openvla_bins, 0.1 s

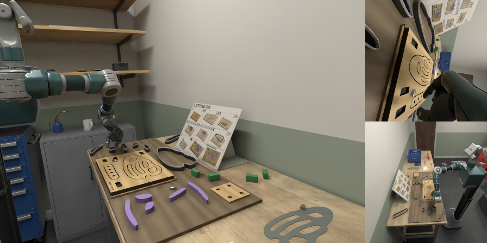R -362 124 1139, -14 78 -61, 97 -2 -24, 11, tips 15 28 125, 16 65 125, 7 43 74, -10 40 66, -21 39 59. Base. Camera 416, -5 -98 -19

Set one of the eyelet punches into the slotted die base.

131 129 124 128 153 132 29 128 128 128 128 128 128 128 128 128 128 128 128 128 128 128 128 128 128
